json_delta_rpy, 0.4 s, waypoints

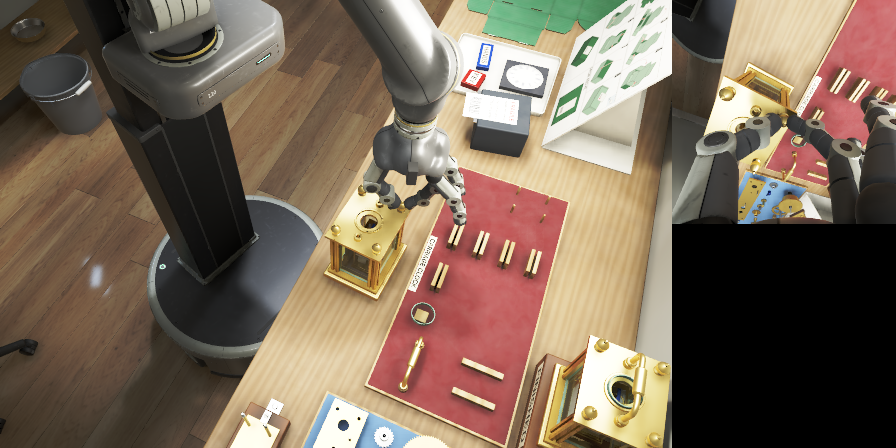R 525 59 170, 0 0 -100, 79 62 0, 5, tips 0 -15 174, 30 98 175, 0 13 177, -30 95 176. Base. Camera 799 -410 885, -38 41 -83, 75 66 -1

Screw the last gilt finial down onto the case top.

{"arm": {"position": {"x": -0.5, "y": -0.6, "z": -3.1}, "rotation": {"roll": 0.3, "pitch": 0.4, "yaw": -47.7}, "grip": 0.00, "thumb": {"thumb_x": 0.0, "thumb_y": 3.0, "thumb_z": -1.0}, "index": {"index_x": 0.0, "index_y": 5.3, "index_z": -3.4}, "middle": {"middle_x": 0.0, "middle_y": -6.4, "middle_z": -2.8}, "ring": {"ring_x": 0.0, "ring_y": 8.0, "ring_z": -3.9}}, "base": {"forward": -0.1, "left": 0.0, "turn_left": 0.0}}
